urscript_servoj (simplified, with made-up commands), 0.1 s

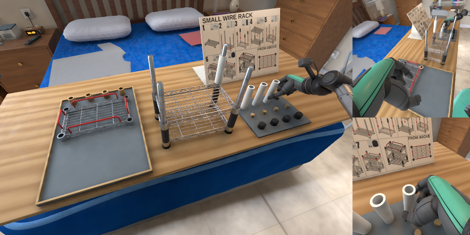R joints 56 32 -24 51 63 -49 16, 720 -325 245, 17 53 -83, 96 -29 1, 23, tips 15 21 124, 15 74 125, 6 44 74, -10 40 66, -21 39 60. L joints 14 69 35 94 108 -104 -5, 383 434 500, -20 -43 -88, -91 42 0, 27, tips 15 -17 124, 15 -76 125, 7 -44 74, -10 -40 66, -21 -40 59. Torso joints 232. Base. Head 6 39. Camera 145 9 682, 68 8 -73, 10 -100 -1
right: servoj([0.9819, 0.5669, -0.4209, 0.8865, 1.0915, -0.8603, 0.2810])
right: rq_move(194)
right: set_thumb([0.015, 0.021, 0.124])
right: set_index([0.015, 0.074, 0.125])
right: set_middle([0.006, 0.044, 0.074])
right: set_ring([-0.010, 0.040, 0.066])
right: set_little([-0.021, 0.039, 0.060])
left: servoj([0.2450, 1.1984, 0.6159, 1.6456, 1.8888, -1.8207, -0.0866])
left: rq_move(182)
left: set_thumb([0.015, -0.017, 0.124])
left: set_index([0.015, -0.076, 0.125])
left: set_middle([0.007, -0.044, 0.074])
left: set_ring([-0.010, -0.040, 0.066])
left: set_little([-0.021, -0.040, 0.059])
set_torso([0.232])
set_base([0.000, 0.000, 0.0000])
set_head([0.0992, 0.6836])

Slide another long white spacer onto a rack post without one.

right: servoj([0.9808, 0.5668, -0.4199, 0.8881, 1.0913, -0.8603, 0.2812])
right: rq_move(203)
right: set_thumb([0.015, 0.024, 0.124])
right: set_index([0.015, 0.071, 0.125])
right: set_middle([0.006, 0.044, 0.075])
right: set_ring([-0.011, 0.040, 0.066])
set_base([0.000, 0.000, 0.0002])
